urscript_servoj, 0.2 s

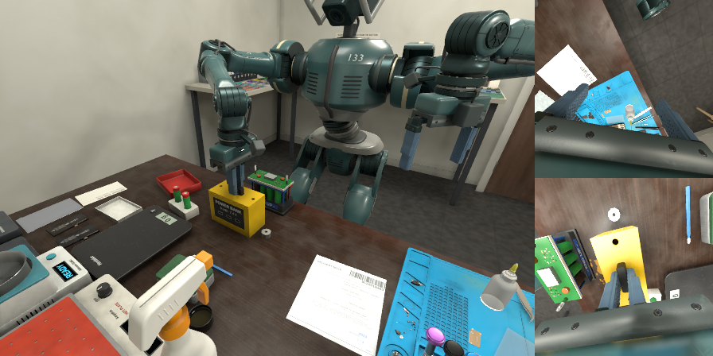R joints 99 13 -110 71 -75 77 -36, 541 -56 105, 0 0 -100, 100 0 0, 13. L joints 127 67 -115 111 -74 94 -89, 401 323 231, 0 -1 -100, -76 65 -1, 110. Torso joints 309. Base. Camera 950 316 436, -72 -49 -48, -57 82 0
servoj([1.7339, 0.2308, -1.9148, 1.2320, -1.3171, 1.3424, -0.6260]) # right
rq_move(224) # right
servoj([2.2188, 1.1728, -2.0008, 1.9386, -1.2834, 1.6430, -1.5586]) # left
rq_move(0) # left
set_torso([0.309])
set_base([0.000, 0.000, 0.0000])

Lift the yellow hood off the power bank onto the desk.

servoj([1.7347, 0.2322, -1.9150, 1.2371, -1.3177, 1.3417, -0.6226]) # right
rq_move(199) # right
